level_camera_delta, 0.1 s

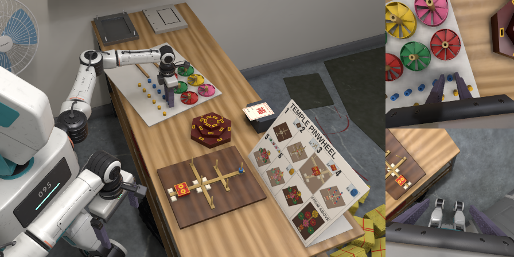R -206 924 511, 0 100 0, -44 0 -90, 128. L -112 1138 1247, 0 100 -1, 37 0 -93, 33. Base. Camera 1160, 0 73 69, 100 0 0

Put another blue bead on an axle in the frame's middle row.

L500500500500500500467 B500500500
